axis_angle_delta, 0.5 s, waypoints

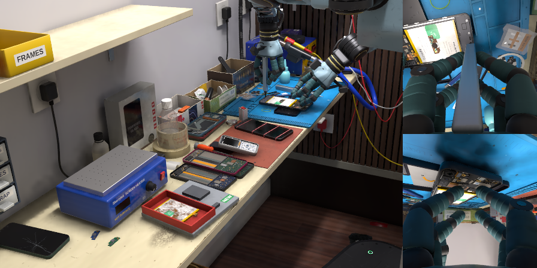R 377 -26 44, 54 46 -70, -65 76 0, 14, tips 19 -15 131, 19 15 131, -19 15 131, -19 -14 131. L 503 -35 76, -3 1 -100, 100 4 -3, 7, tips 19 12 131, 19 -11 131, -19 -5 130, -19 6 130. Base. Camera -528 1255 645, 66 -62 -42, -70 -71 -5

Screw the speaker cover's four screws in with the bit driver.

right position: 0.1 0.0 -0.7; rotation: -0.48 0.85 -0.24 0.4; gripper: 1.8; thumb: 0.1 -0.1 0.0; index: 0.0 0.2 0.0; middle: 0.0 0.0 0.0; ring: 0.0 0.0 0.0
left position: -1.9 1.3 -0.7; rotation: 0.00 0.01 -1.00 73.8; gripper: 0.0; thumb: -0.1 -1.5 -0.6; index: 0.1 2.6 -1.5; middle: 0.0 2.0 -1.2; ring: 0.0 -2.1 -1.2
base: 0.0 0.0 0.0
